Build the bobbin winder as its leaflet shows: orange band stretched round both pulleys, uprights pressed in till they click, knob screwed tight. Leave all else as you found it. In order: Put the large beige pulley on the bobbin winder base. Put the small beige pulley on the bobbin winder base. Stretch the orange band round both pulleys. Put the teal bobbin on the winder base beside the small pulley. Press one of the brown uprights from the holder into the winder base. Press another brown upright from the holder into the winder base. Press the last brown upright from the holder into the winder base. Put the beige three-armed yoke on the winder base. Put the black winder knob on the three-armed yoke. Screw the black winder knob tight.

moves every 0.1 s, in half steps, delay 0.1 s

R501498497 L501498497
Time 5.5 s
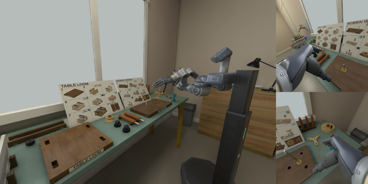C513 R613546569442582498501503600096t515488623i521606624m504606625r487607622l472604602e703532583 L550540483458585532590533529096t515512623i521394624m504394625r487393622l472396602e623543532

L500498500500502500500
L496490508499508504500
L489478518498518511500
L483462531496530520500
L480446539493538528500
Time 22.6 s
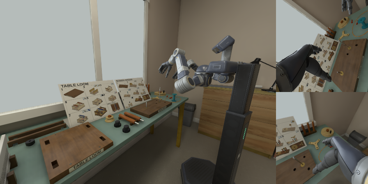C513 R613523569442582498501503600096t515488623i521606624m504606625r487607622l472604602e703510583 L564510499468593519514525404096t515512623i521394624m504394625r487393622l472396602e575523408

R502468499e500468500 L504466499e500468500
R503468501e500470500 L504468499e500468500
R504468501e500472500 L504470501e501472502
R504472499e503470501 L504472501e503470501
R504482499e503476501 L504480499e502480499
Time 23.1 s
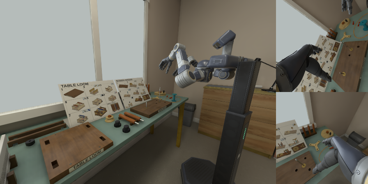C513 R613515569442582498501503600096t515488623i521606624m504606625r487607622l472604602e703501583 L564502499468593519515525404096t515512623i521394624m504394625r487393622l472396602e575514408

hold
hold
hold
hold
hold
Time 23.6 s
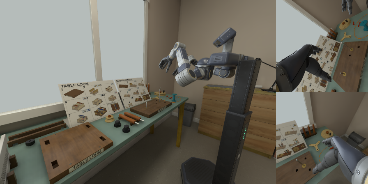C513 R613513569442582498501503600096t515488623i521606624m504606625r487607622l472604602e703498583 L564500499468593519514525404096t515512623i521394624m504394625r487393622l472396602e576511408

hold
Li501500500r500505501
Lm501500500r500528499l501515506
Li502500500m502500500r501560477l505546502
Lr502559452l507563478
R504498499 Lr505534448l506547454
Ll504519457
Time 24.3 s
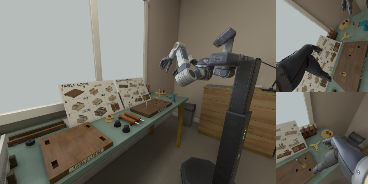C513 R613513569442582498501503600096t515488623i521606624m504606625r487607622l472604602e703498583 L564500499468593519514525404096t515512623i523395624m506394625r488452600l475442604e576511408

Lr500500488l500500479
Ll500498495
Lr500500499l501500497 B501500499
Lr500500499 B506501493
Ll500500499 B514503483
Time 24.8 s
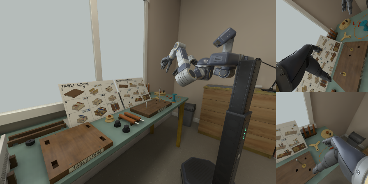C513 R613513569442582498501503600096t515488623i521606624m504606625r487607622l472604602e703498583 L564500499468593519514525404096t515512623i523394624m506394625r490460567l478461562e575511408

B522505472
B530507463
B537508455
Ll501500499 B543508448
B548508442
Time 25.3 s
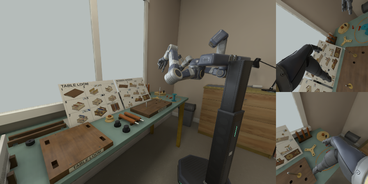C513 R616512584442582504511503599096t515488623i521606624m504606625r487607622l472604602e707498591 L560499518470593523505525403096t515512623i523394624m506394625r490460566l478461560e560511432

B551509437
B553510434
B555510432
B556509432
B555509434
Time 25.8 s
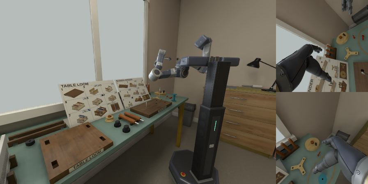C513 R630513625445582519537503593096t515488623i521606624m504606625r487607622l472604602e719498605 L559500576477593530479525405096t515512623i523394624m506394625r490460566l479461559e538511488

B552509437
B548509440
B543508445
B538508453
B532507461
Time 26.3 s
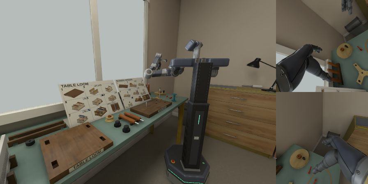C513 R650513655451582530556503583096t515488623i521606624m504606625r487607622l472604602e735498616 L570500623484593534459525412096t515512623i523394624m506394625r490460566l479461559e530511545

B525505470
B517503479
B508502489
hold
hold
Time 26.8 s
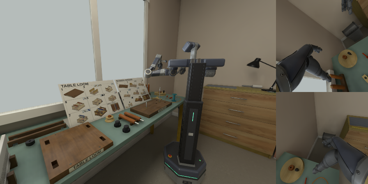C513 R664513669455582536566503575096t515488623i521606624m504606625r487607622l472604602e741498620 L581500648489593535448525418096t515512623i523394624m506394625r490460566l479461559e531511570

hold
hold
hold
hold
hold
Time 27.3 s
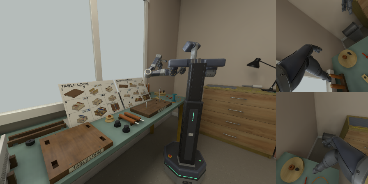C513 R664512668455582536566503575096t515488623i521606624m504606625r487607622l472604602e741498620 L581500646489593536449525418096t515512623i523394624m506394625r490460566l479461559e531511570

hold
hold
hold
L515500514499510504500t500492501i501511501m500508500e502500537
L531506534496520508500t500488501i501515501m500512500e504508573
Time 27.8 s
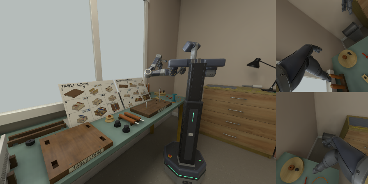C513 R664512668455582536566503575096t515488623i521606624m504606625r487607622l472604602e741498620 L581500647489593536449525418096t515512623i523394624m506394625r490460566l479461559e531511570

L545520550496532512500t500488501i500513500m500512500
L553536560498542513500t500488500i500511500m500512500
L555552561502548512500t500488500i500505500m500512500
L554564558503550509500t500494500i500506500m500505500
L548576553503552509500t500495500m500505500e526554550
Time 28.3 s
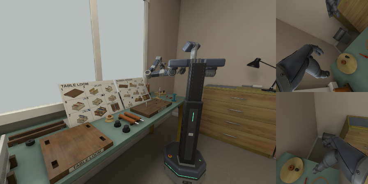C513 R664513669455582536566503575096t515488623i521606624m504606625r487607622l472604602e741498620 L593508661491593537422517439067t515494624i524414625m506412625r490460566l479461559e534516591

L544584548504552511500t500492500i500505500m500504500r500500499e527554541
L540588543505552513500t500498500i500501500m500502500r499500500e531550540
L537592540503550516500t500493500i500504500m500504500r500500499e530540538
L533596535503550520500t500503500i500499500m501500500r500500501e529532536
L529598530502550523500e530524538
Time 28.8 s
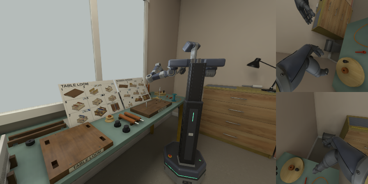C513 R664512668455582536566503575096t515488623i521606624m504606625r487607622l472604602e741498620 L604529674500591541402509480055t515487624i524418625m506417625r490460566l479461559e542530603

L526598525496548527500e531506546
L524594521490544533500m500499500e534490556
L521590518485540537500e541478564
L519588517481538538500e549476568
L517584513479536537500e553470566
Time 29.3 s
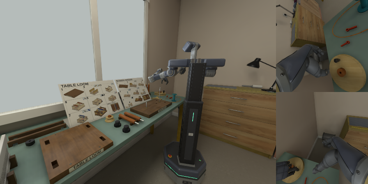C513 R664512668455582536566503575096t515488623i521606624m504606625r487607622l472604602e741498620 L611560683492593535406481529057t515489624i524417625m507417625r490460566l479461559e551530617

L514578510478534535500e559474562
L511560507484526527500e555484549
L509540501487518517500
L504518499493508509500
hold
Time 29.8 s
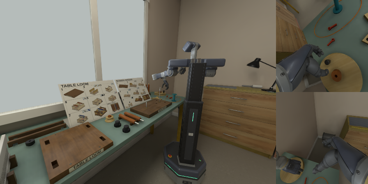C513 R664513668455582536566503575096t515488623i521606624m504606625r487607622l472604602e741498620 L614579686473594523427465558057t515490624i524417625m507417625r490460566l479461559e565525631

hold
hold
L503514497502502499500
L505530496
L505538496501502502500
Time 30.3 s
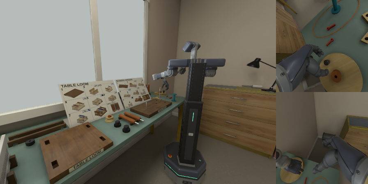C513 R664512668455582536566503575096t515488623i521606624m504606625r487607622l472604602e741498620 L614581686473593523428464559057t515490624i524417625m507417625r490460566l479461559e566526632

L503538497
L503536497
L501536497
L501534497
L501530497
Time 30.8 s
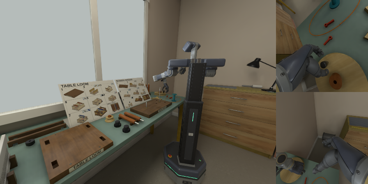C513 R664513668455582536566503575096t515488623i521606624m504606625r487607622l472604602e741498620 L614591686472593523429464560057t515490624i524417625m507417625r490460566l479461559e568531631

L501524497e504504501
L501518497t500496500i500504500m500504500
L501510497t500495500i500505500m500505500
L501506496t500499500i500505500m500505500
Lt500501500i500505500m500505500
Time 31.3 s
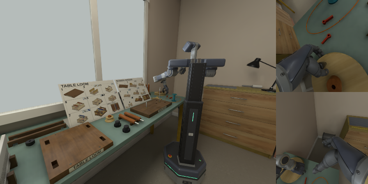C513 R664513668455582536566503575096t515488623i521606624m504606625r487607622l472604602e741498620 L614598686472593523429464560055t515489624i524419625m507419625r490460566l479461559e569533631

Lt500501500i500505500m500505500
Li500501500m500502500
Lt501484498i499505499m500506498r500499498l500500499
Lt502468494i499512498m499512496r500500497l500500497
Lt503459489i498519496m499518494
Lt502466491i498521495m499520493r500500497
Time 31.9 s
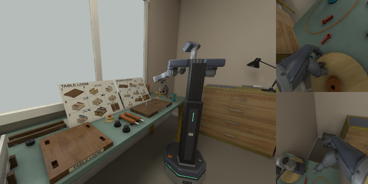C513 R664513668455582536566503575096t515488623i521606624m504606625r487607622l472604602e741498620 L614599686472593523429464560046t515485624i524424625m507424625r490460565l479461559e569534631

Li498525493m499525491r500500497l501499498
L503496497503500501500r500500497l501499498
Lr500500497l501499498
R505498496 L501494497r500500497l500500498
R520494491501500491500 L501482497
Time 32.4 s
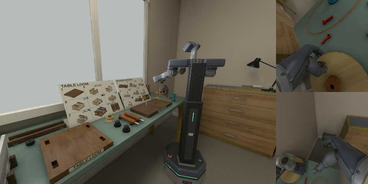C513 R664513668455582536566503575096t515488623i521606624m504606625r487607622l472604602e741498620 L614599686474594522428466560038t516477623i524424625m506424625r490460560l479460555e569534630

R539488484502500480500e519474487 L501466497r500499497l500500498
R564482478505500471500e538444468 L503456497
R583480471507500464500e550438455 L506446494
R595482467505498460500e553458452 L507430491r499499499l500499499
R599486468505498460500 L508416493504500505500
